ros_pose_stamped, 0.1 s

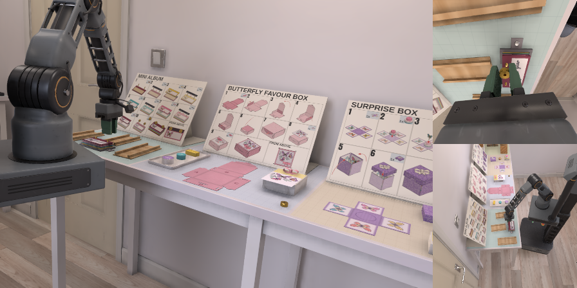R 367 280 68, 1 -1 -100, -88 -48 0, 18. Camera -195 -920 356, 66 71 -23, 74 -66 9
pose: {position: {x: 0.3670, y: 0.2796, z: 0.0685}, orientation: {x: 0.859, y: -0.512, z: 0.006, w: 0.001}}
gripper: {position: 0.0184}

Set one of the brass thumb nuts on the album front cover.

pose: {position: {x: 0.3622, y: 0.2816, z: 0.0654}, orientation: {x: 0.857, y: -0.515, z: 0.003, w: 0.001}}
gripper: {position: 0.0000}
